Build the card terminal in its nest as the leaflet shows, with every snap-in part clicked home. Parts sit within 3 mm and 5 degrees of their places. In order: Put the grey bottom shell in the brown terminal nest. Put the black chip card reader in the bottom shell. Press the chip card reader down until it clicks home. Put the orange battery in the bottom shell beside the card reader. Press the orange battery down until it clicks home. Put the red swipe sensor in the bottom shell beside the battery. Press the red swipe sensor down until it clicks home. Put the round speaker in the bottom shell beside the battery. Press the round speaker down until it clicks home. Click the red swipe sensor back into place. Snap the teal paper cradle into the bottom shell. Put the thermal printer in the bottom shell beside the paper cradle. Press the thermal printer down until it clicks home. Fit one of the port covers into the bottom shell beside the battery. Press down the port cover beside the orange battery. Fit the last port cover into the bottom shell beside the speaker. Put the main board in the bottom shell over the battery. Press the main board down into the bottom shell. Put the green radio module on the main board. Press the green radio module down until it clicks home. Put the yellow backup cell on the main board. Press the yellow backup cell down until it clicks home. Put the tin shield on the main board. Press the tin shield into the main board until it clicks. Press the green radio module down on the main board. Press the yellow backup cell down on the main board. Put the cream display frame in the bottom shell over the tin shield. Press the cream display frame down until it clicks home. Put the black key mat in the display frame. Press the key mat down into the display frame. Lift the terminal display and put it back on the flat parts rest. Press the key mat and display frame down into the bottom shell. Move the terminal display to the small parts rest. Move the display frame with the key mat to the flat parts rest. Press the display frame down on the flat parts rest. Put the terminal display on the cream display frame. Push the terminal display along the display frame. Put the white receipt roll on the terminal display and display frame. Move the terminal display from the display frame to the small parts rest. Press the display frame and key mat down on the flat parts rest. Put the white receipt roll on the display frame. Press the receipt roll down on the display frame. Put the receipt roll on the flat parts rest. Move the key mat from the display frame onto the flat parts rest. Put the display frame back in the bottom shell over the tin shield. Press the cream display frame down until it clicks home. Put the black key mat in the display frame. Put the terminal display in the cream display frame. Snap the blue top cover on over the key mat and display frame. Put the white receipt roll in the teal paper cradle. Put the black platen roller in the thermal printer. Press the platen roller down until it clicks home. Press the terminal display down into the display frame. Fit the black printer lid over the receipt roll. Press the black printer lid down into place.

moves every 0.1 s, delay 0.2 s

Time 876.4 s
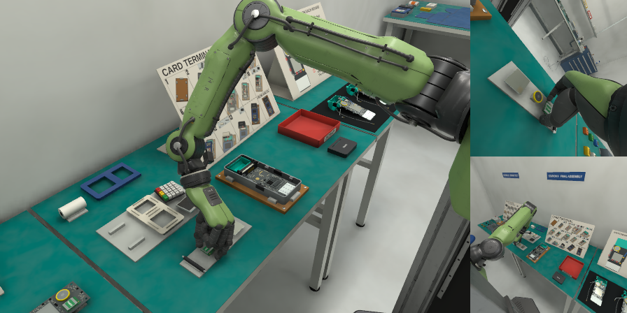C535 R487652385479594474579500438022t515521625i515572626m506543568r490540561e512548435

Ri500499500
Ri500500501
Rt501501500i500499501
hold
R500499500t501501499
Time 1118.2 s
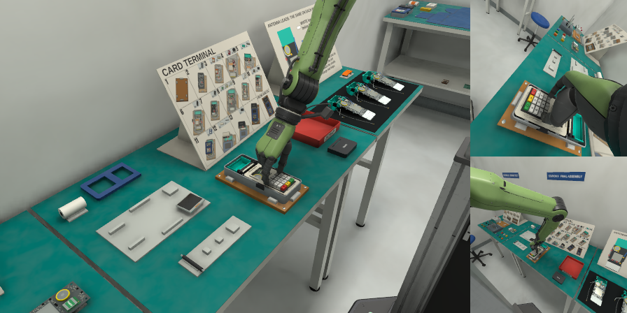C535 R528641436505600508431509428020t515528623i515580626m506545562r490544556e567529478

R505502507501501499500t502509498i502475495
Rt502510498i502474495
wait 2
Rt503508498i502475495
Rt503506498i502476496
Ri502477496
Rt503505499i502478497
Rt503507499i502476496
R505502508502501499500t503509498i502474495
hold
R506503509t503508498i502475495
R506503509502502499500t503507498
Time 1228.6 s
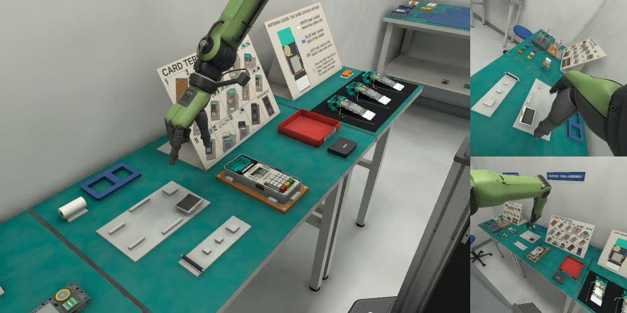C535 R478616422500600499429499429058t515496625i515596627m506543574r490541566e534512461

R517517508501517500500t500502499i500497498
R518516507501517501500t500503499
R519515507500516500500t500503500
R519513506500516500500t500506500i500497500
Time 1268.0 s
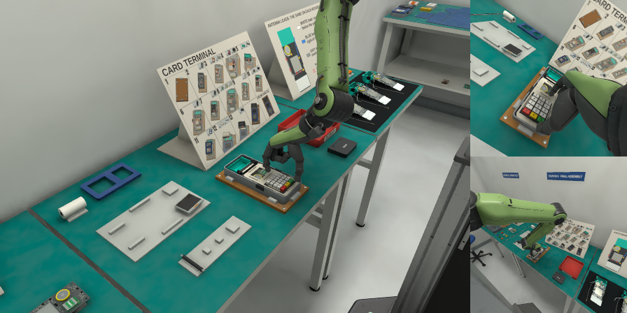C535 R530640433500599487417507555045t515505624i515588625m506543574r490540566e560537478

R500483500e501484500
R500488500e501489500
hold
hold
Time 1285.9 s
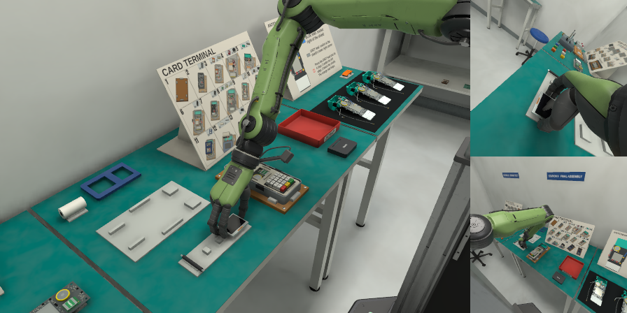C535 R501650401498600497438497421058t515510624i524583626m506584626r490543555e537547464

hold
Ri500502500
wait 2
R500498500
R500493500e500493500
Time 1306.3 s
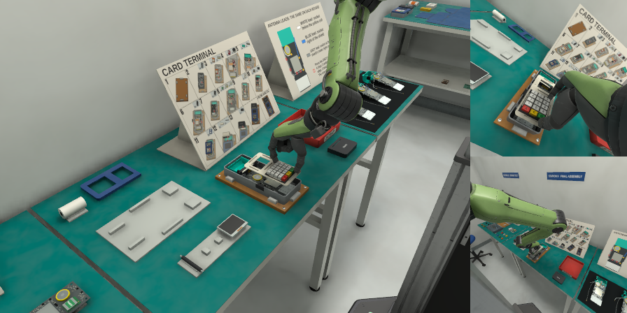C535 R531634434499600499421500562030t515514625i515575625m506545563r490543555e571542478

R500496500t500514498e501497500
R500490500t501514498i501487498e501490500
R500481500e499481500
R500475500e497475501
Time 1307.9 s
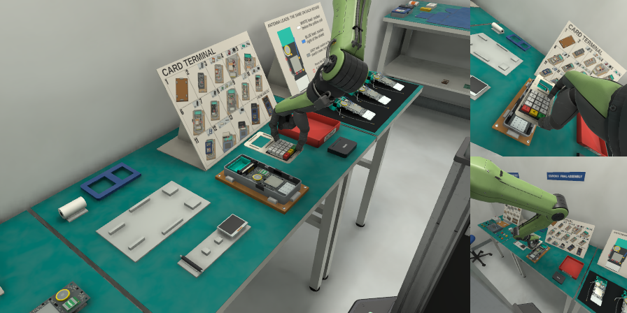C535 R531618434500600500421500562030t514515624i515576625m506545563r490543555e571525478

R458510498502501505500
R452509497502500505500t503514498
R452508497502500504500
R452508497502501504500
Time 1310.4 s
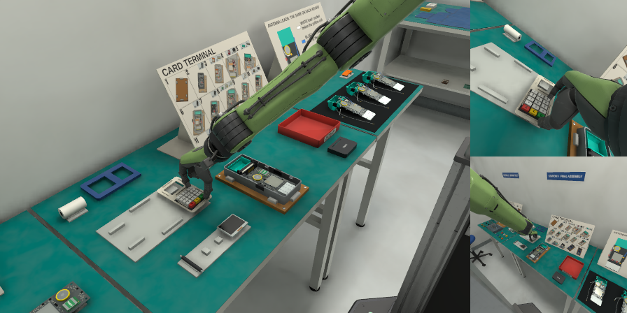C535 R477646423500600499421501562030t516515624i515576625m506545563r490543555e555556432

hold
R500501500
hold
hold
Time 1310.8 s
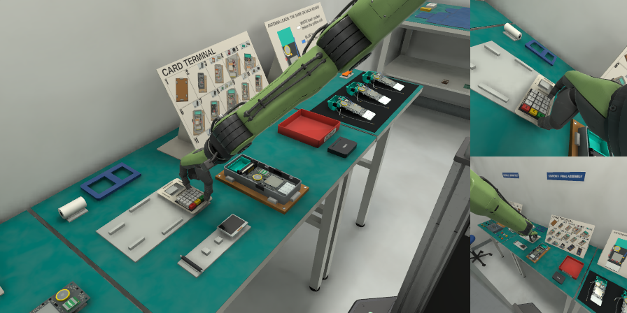C535 R477647423500600499421501562030t516515624i515576625m506545563r490543555e555557432

Rt500510499i501490499
Rt500503500i500497500
Rt500499500i500501500
Rt500498500i500502500
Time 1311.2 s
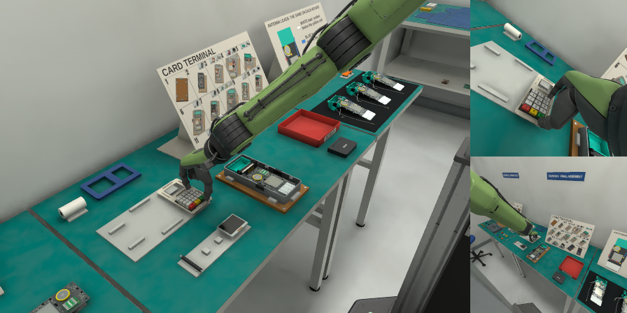C535 R477647423500600499421501562030t516515624i515576626m506545563r490543555e555557432

Rt500497500i500503500
Rt500496500i500505500m500500501r500500501
Rm500499505r500498505
Rm500498507r500497506
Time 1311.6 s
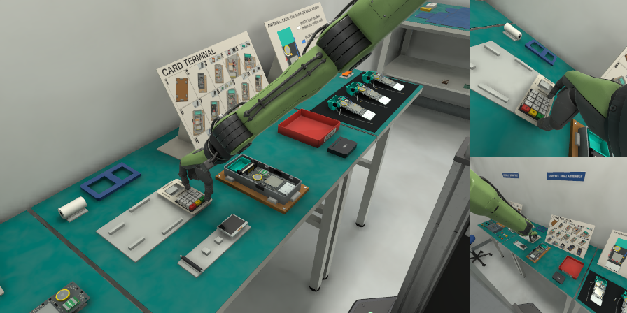C535 R477647423500600499421501562035t516512625i515579626m506545563r490543555e555557432

Rm500499507r500498506
Rm500500506r500499505
Rr500500504
Rt499501500
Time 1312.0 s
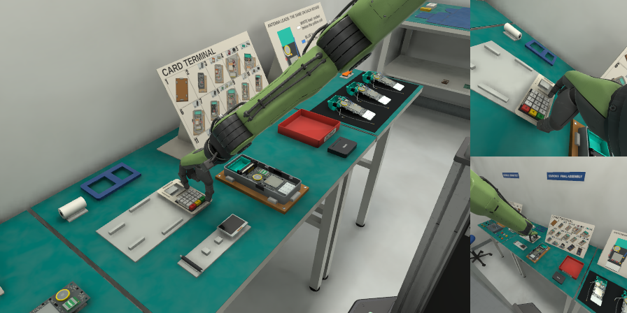C535 R477647423500600499421501562038t516510625i515583626m506543571r490540562e555557432

Rm500500501
hold
R500497500m500500501
R500494500e501496502
R500493500
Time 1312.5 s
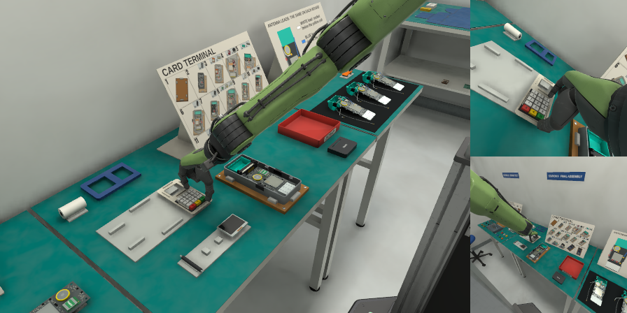C535 R477647423500600499421501562037t515510625i515583626m506543574r490540566e555557432

hold
hold
hold
R494496500
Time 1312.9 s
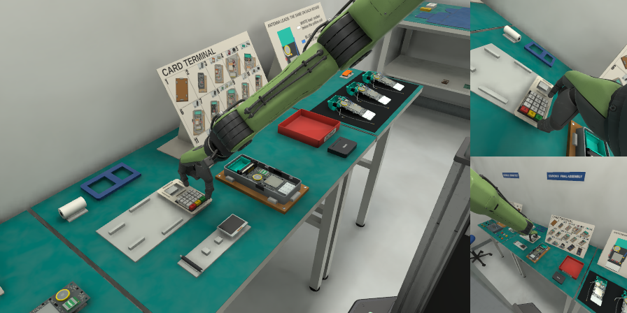C535 R477645423500600499421500562037t515510625i515583626m506543574r490540566e555556433

R486491500501501500500
R478490500
R474493500
R479498500499499500500
R488501500
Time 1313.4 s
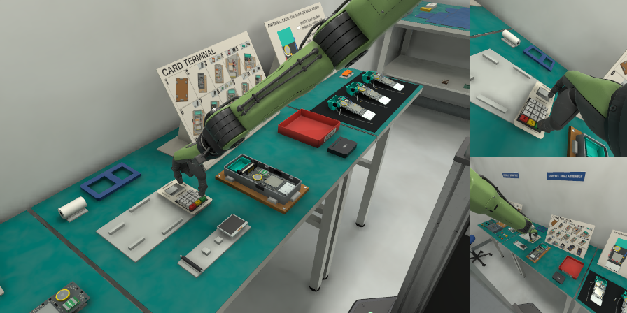C535 R471643423499600501422499563037t515510625i515583626m506543574r490540566e551555430

R496501500499499499500
hold
hold
R501499501500500500500
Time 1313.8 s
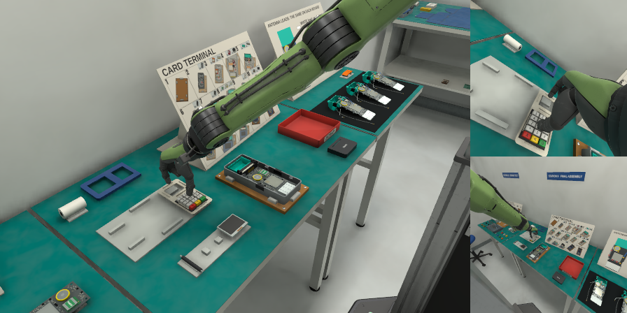C535 R465643423500600500421500562037t515510625i515583626m506543574r490540566e546553423

hold
hold
Ri500501500
Rt516507501i500510499m500500506r500500502
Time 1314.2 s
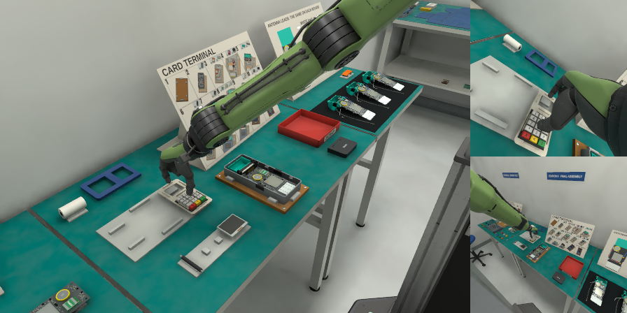C535 R465643423500600500421500562037t515510625i515583626m506543574r490540566e546553423

Rt543530493i503529493m498511531r500499516
Rt553553477i507544484m497554550r497525547
Rt535568460i508540480m498597527r493576546
Rt499565455i508529480m500594492r493597515
Rt484541472i505514488r496576482
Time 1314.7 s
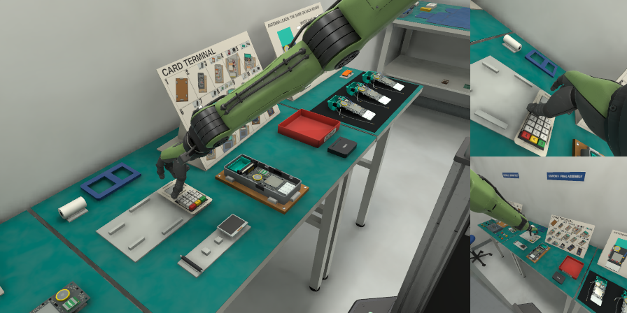C535 R465643423500600500421500562032t559538618i518613619m504558611r490541589e546553423

Rt490516489i502505495m501511492r500525486
Rt497500501i497490510m500491507r500504496
Rt497486510i491461525m499456520r501477514
Rt488472513i491430526m500413501r504429510
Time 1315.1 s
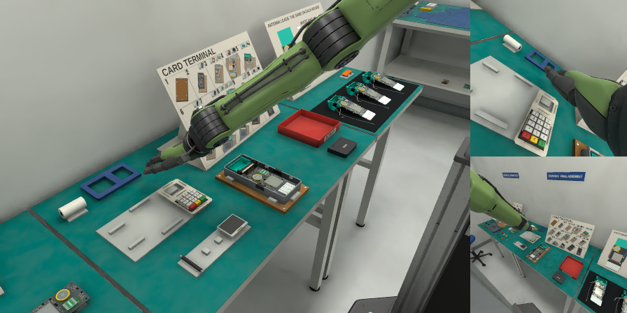C535 R465643423500600500421500562029t561601576i526641600m504650606r483640603e546553423

Rt476461507i496428513m502412463r506408474
Rt468460495i500447499m503447451r505434448
Rt477473492i501475496m502485467
Rt487485496
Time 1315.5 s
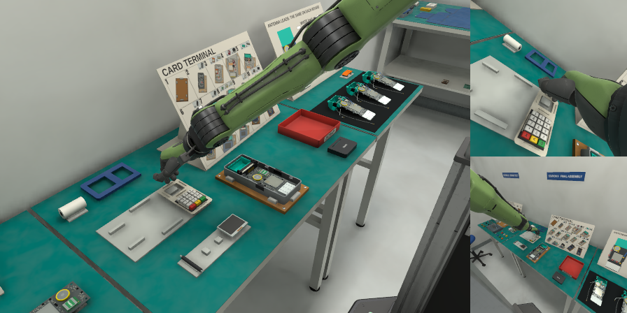C535 R465643423500600500421500562000t546574589i516574629m504558608r487563611e546553423

Rt495494497i501496499m500499496r501500495
R500501500t498498498i501496499m500500498
R500504499t498498499i500499500r500500499e499502497
R500510499i500499500e499508498
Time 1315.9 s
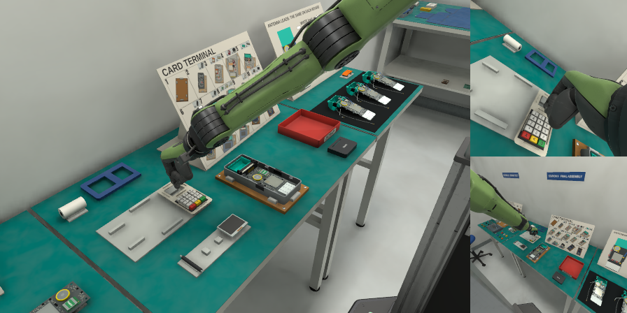C535 R465643423500600500421500562000t523546582i517549625m506543575r490540567e546553423

R500513500i499500500e500513500
R500510500
hold
hold
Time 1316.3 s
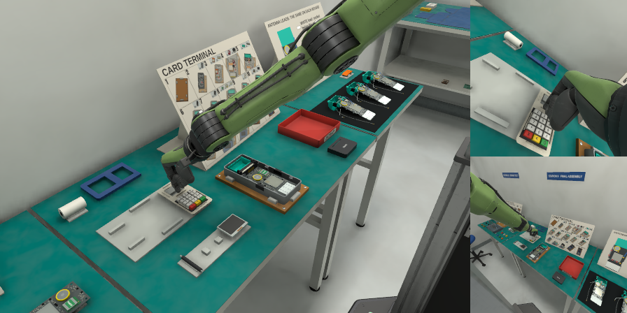C535 R465646423500600500421500562000t521545581i517547624m506544574r490540566e546555422

R501500500
hold
hold
hold
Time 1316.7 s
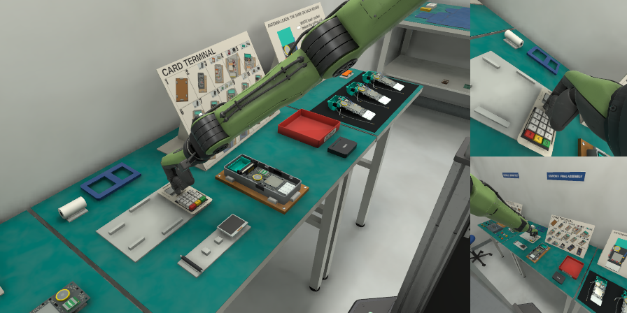C535 R465647423500600499421500562000t521544581i517548625m506544574r490540566e545556422

R500501500e501503502
R500502500
R500503500e501505501
R500503499
R501504500e501505501
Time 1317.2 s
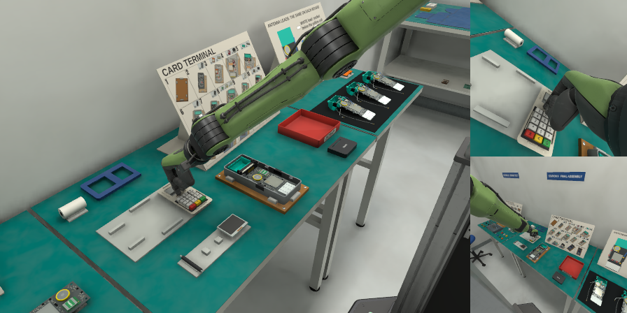C535 R465648423500600499421500562000t521544581i517548625m506544574r490540566e546557422

R500500500e500499500
hold
hold
hold
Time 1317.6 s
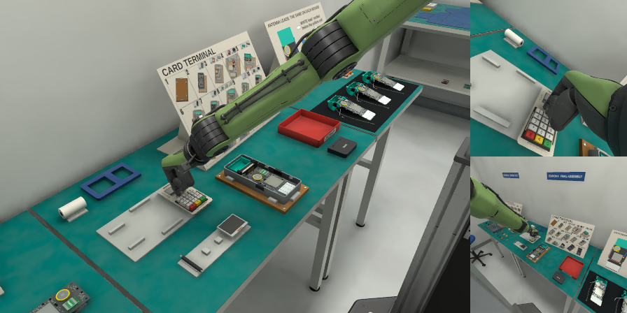C535 R465648423500600500421500562000t521544581i517548625m506544574r490540566e546558423

hold
R501501500
R500502500
hold
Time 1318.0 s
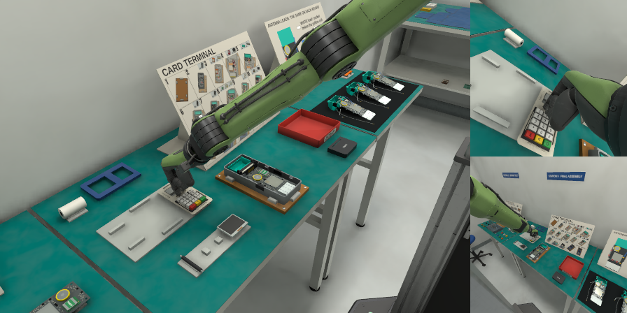C535 R465648423500600500421500562000t521544581i517548625m506544574r490540566e545557422

Ri500501500
hold
hold
Ri500503501
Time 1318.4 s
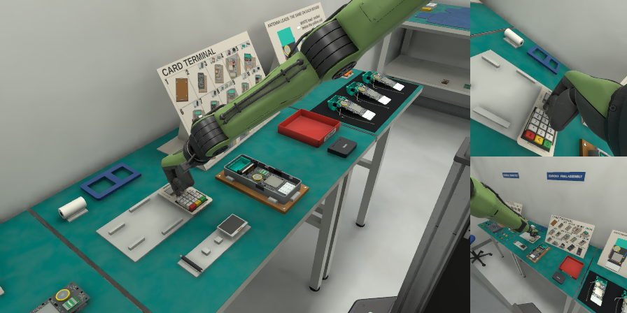C535 R465648423500600499421500562000t521544581i517547624m506544574r490540566e545557422

hold
Ri499503501
Ri499503501
R501502500i499503501
R501503500
R501504500500499500500
hold
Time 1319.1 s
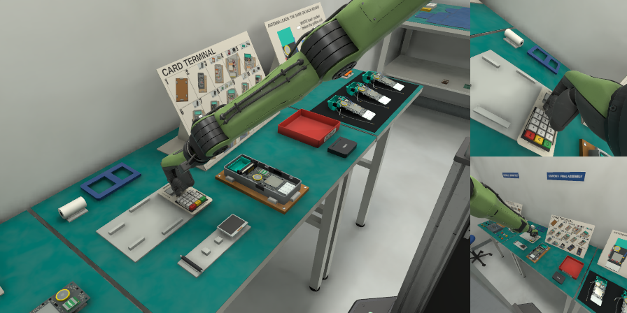C535 R465648423500600499421500562000t521544581i517547624m506544574r490540566e545557422

R501504500500500499500i499503501
hold
Ri499504501
R502504500
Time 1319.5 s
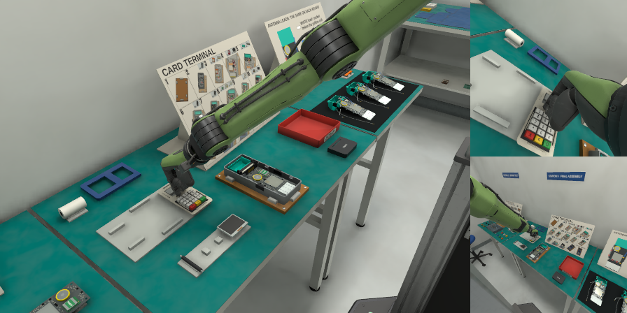C535 R465648423500600499421500561000t521544581i517547624m506544574r490540566e545557421

hold
Ri499505502
hold
hold
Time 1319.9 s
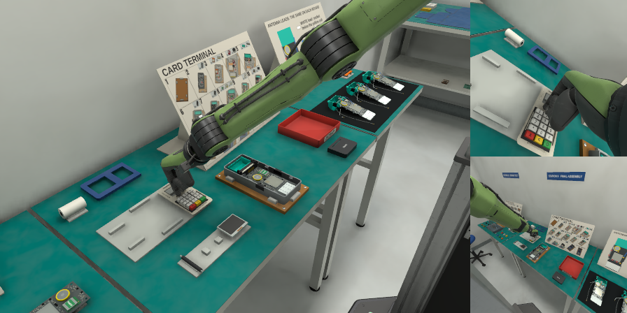C535 R465648423500600499421500561000t521544581i517547624m506544574r490540566e545557421

R502505500i499504501
R502506501i499503501
hold
R502506500
Ri499505501
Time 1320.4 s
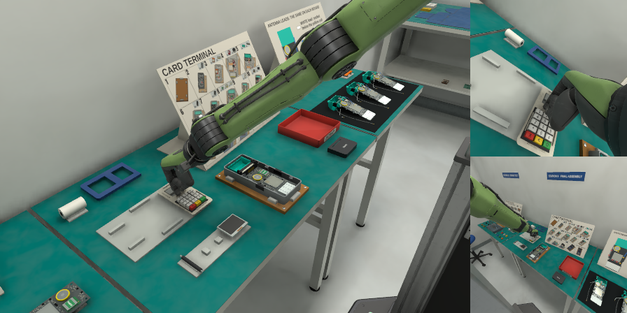C535 R465648423500600499421500561000t521544581i517547624m506544574r490540566e545557421

Ri499506502
Ri499504501
Ri499505502
Ri499504501
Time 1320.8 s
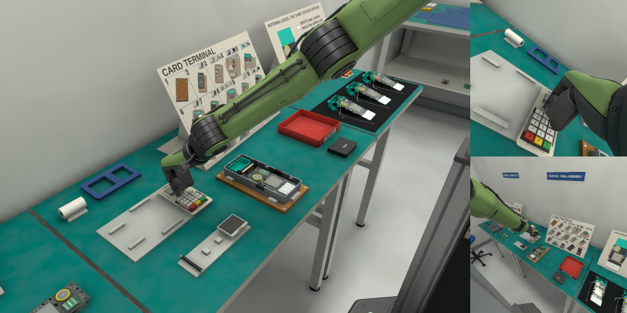C535 R465648423500600499421500561000t521544581i517547624m506544574r490540566e544557421

hold
hold
R503507500499499499500i499505502
R503508500
Ri499506502
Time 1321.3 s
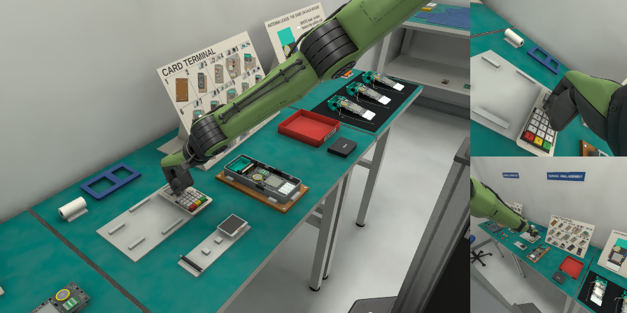C535 R465648423500600499421500561000t521544581i517547624m506544574r490540566e544557421

Ri499506502
Ri499508502
hold
hold
R503509501
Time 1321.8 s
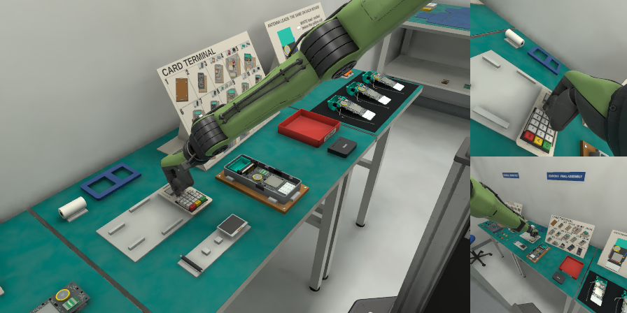C535 R465648423500600499420500561000t521544581i518545624m506544574r490540566e544557420

hold
hold
Ri498512503
hold
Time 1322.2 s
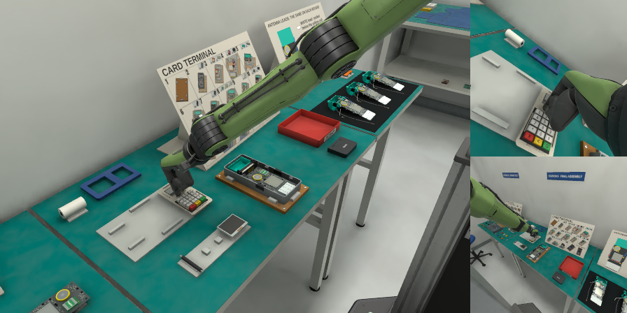C535 R465648424499600499420500561000t521544580i518545623m506544574r490540566e543556419

Ri498513504
Ri498511503
Ri498511503
R503510501i498512503
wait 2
R504510501
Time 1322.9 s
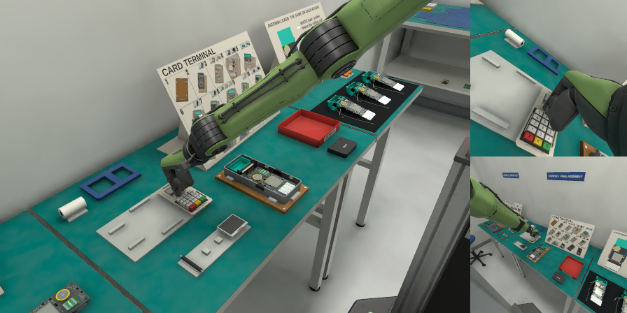C535 R465648424499600498420501561000t521544581i518544623m506544574r490540566e543556419

R504511501
hold
hold
Ri498514504
hold
